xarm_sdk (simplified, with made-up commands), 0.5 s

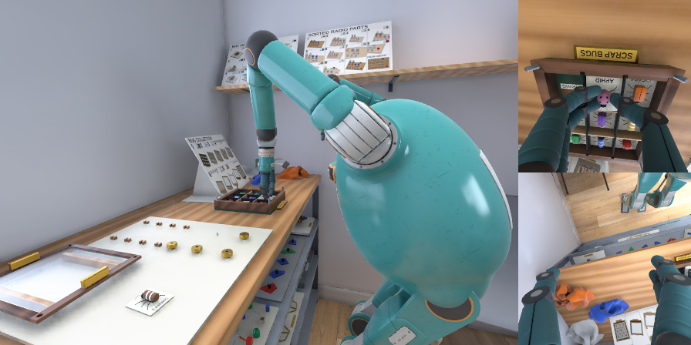R 291 -358 245, 0 0 -100, 0 100 0, 126, tips 0 -75 146, 12 74 147, -12 74 147. L 427 0 48, 6 -6 -100, -20 98 -8, 11, tips 0 15 145, 12 -13 146, -12 -13 146. Base. Camera -43 822 299, 51 -84 -17, -86 -52 -3
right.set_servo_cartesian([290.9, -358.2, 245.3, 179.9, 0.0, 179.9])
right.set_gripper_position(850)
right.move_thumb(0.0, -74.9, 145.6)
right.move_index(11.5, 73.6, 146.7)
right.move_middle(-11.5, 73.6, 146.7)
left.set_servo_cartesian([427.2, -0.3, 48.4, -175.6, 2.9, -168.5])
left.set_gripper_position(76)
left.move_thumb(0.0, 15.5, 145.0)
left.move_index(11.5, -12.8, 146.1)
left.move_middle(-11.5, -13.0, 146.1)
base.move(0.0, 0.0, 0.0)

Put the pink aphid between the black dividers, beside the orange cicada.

right.set_servo_cartesian([291.1, -358.3, 245.4, 179.9, 0.0, 179.9])
left.set_servo_cartesian([429.0, -2.4, 36.8, -180.1, 0.4, -168.5])
left.set_gripper_position(0)
left.move_thumb(0.0, 10.8, 143.5)
left.move_index(11.5, -9.1, 144.9)
left.move_middle(-11.5, -9.3, 144.9)
base.move(-0.1, 0.0, 0.0)
